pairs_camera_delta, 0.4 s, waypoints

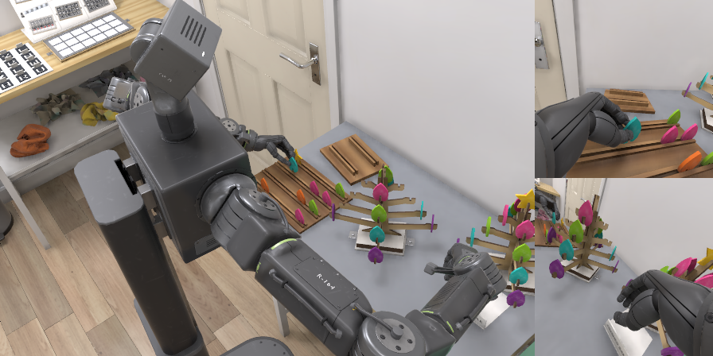R 383 199 1175, -9 57 81, 37 -74 56, 14, tips 10 28 104, 18 54 105, 4 54 105, -10 61 102, -23 63 92. L 65 -48 1596, 62 78 0, -73 58 -37, 0, tips 11 -33 105, 18 -46 105, 3 -45 105, -11 -61 102, -23 -63 92. Base. Camera 1139, -13 -72 -69

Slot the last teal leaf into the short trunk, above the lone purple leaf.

R: position x=+1 y=+0 z=+0 grip=-1 thumb thumb_x=+0 thumb_y=+0 thumb_z=+0 index index_x=+0 index_y=+0 index_z=+0 middle middle_x=+0 middle_y=+0 middle_z=+0 little little_x=+0 little_y=+0 little_z=+0 | L: position x=+59 y=+10 z=-121 rotation rx=+2.9 ry=+19.0 rz=+18.1 grip=-1 thumb thumb_x=+1 thumb_y=-7 thumb_z=-2 index index_x=+0 index_y=+3 index_z=-1 middle middle_x=+1 middle_y=+4 middle_z=-2 ring ring_x=+0 ring_y=+0 ring_z=+0 little little_x=+0 little_y=+0 little_z=+0 | base forward=+0 left=+0 turn_left=+0.0
